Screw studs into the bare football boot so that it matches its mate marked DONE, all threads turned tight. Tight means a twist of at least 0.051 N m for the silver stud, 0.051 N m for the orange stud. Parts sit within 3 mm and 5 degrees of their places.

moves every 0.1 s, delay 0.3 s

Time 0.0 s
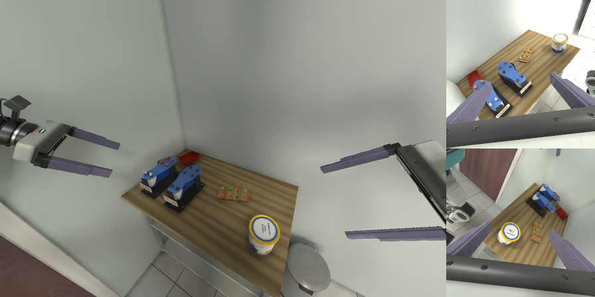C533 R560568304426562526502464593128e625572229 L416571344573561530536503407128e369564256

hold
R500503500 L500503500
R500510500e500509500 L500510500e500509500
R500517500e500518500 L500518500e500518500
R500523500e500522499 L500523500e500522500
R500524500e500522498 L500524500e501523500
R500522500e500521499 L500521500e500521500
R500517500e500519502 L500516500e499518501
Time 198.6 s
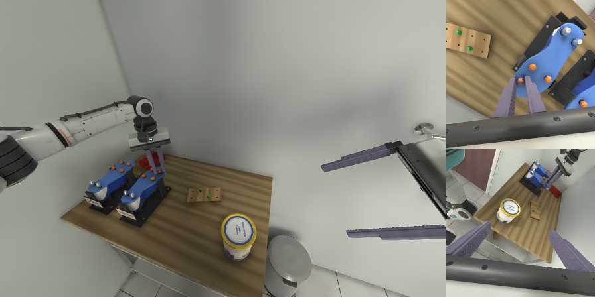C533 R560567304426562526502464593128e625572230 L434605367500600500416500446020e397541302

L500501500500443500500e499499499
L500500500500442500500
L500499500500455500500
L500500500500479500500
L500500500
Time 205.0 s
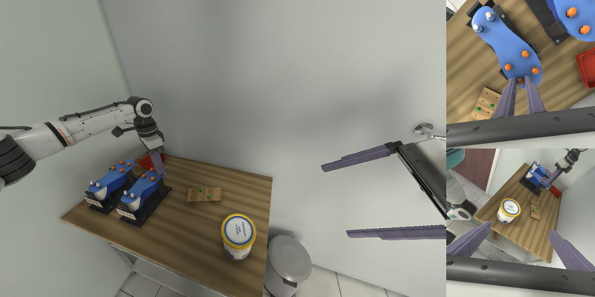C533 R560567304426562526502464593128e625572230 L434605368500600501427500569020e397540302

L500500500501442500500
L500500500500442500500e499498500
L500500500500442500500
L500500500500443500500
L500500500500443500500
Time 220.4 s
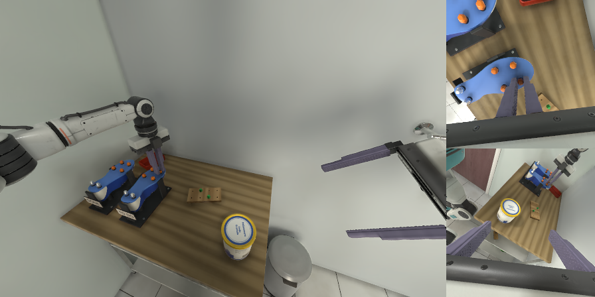C533 R560567304426562526502464593128e625572230 L434605368500600500564500577014e398540302

L500500500500517500500
L500500500500513500500
L500500500500508500500
hold
hold
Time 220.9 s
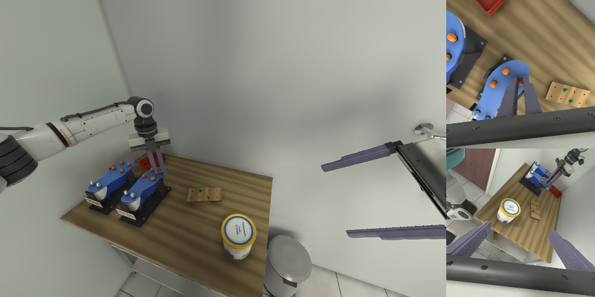C533 R560567304426562526502464593128e625572230 L434606368500600500591500541013e398541302

L500500500500501500510
hold
hold
hold
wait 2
L500499500
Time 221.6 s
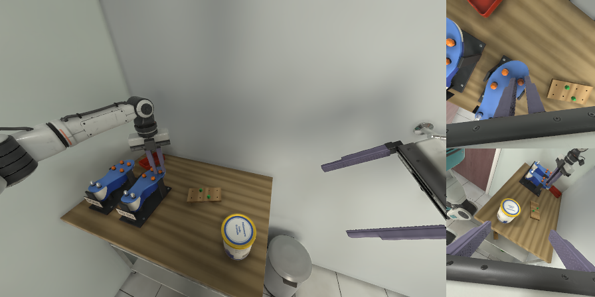C533 R560567304426562526502464593128e625572230 L434606368500600500593500537023e398541302

L500491500e500493501
L500480499e499488498
L500472496503498500500
L500469493507496500500
L500472488513496500500
L500478484517496500500
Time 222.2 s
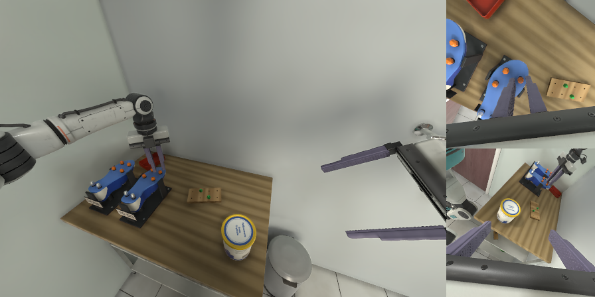C533 R560567304426562526502464593128e625572230 L434601368500600500593500537023e397538302

L501483482518496500500
L501487482516497500500
L502491484511499500500
L501494488506500500500
L501497494
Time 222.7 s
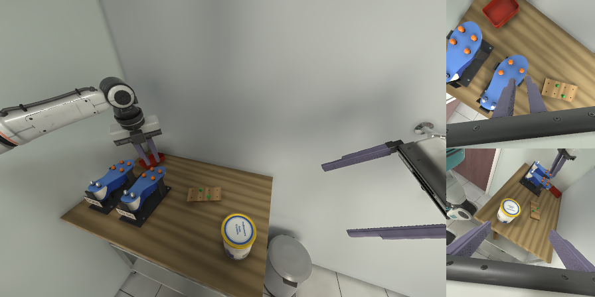C533 R560566304426562526502464593128e625571230 L434587360499596526590490543023e384535290

L500499498
hold
L500500500500500500500
hold
hold
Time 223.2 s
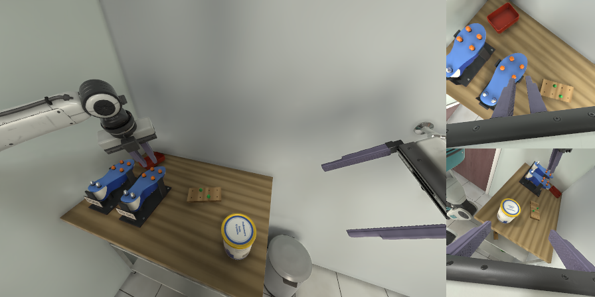C533 R560567304426562526502464593128e625571230 L435584355498593537589485542023e378536284

L500501500
hold
hold
hold
hold
hold
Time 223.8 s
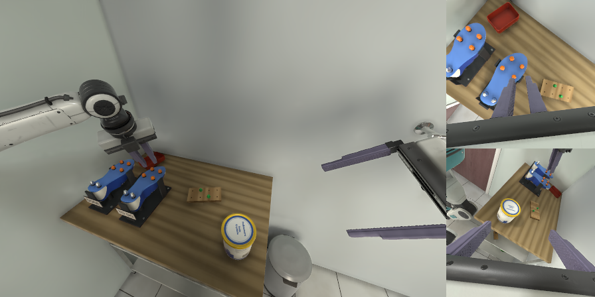C533 R560567304426562526502464593128e625571230 L435584355498593537589485542023e378536284

hold
hold
hold
hold
hold
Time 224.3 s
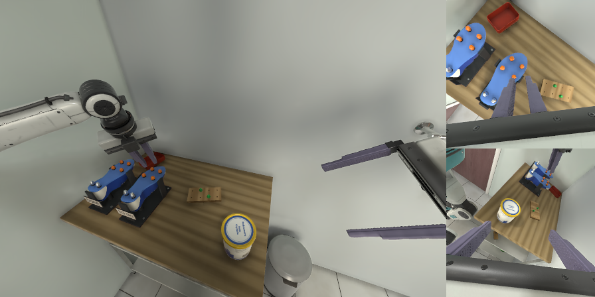C533 R560567304426562526502464593128e625571230 L435584355498593537589485542023e378536284

done
